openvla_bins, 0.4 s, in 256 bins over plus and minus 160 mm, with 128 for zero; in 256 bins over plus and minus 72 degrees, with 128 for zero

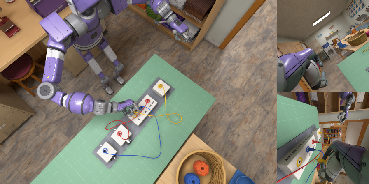R -12 124 943, 64 64 42, 65 -75 15, 3, tips 18 34 106, 18 58 108, 6 45 64, -10 42 56. L 274 -313 987, 38 63 68, -59 -40 70, 10, tips 17 -29 106, 18 -65 108, 7 -44 74, -10 -40 66. Base. Camera 1066, -1 -32 -95

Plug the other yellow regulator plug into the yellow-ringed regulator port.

126 142 155 112 133 118 0 128 128 128 128 128 128 128 128 128 128 128 128 128 128 128 128 128 128 27 128 128 128 128 128 128 128 128 128 128 128 128 128 128 128
